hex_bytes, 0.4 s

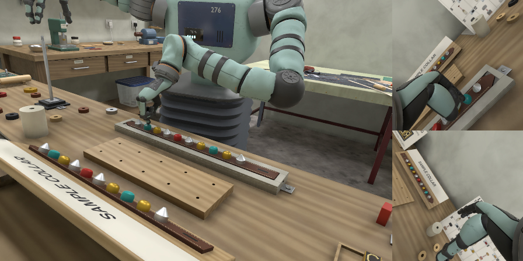R -345 23 703, 0 100 0, -34 0 -94, 81, tips 13 -10 103, 18 89 104, 3 90 105. L -110 255 653, -1 100 -1, 57 1 82, 0, tips 18 -37 67, 15 -36 103, 5 -36 63. Camera 299, 2 39 92, 100 -6 0

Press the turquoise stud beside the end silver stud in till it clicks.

7FB8038058008008000008008008008008008008008008007FA7BF74983080E7F5FFF8008008007FE7F1810800800800
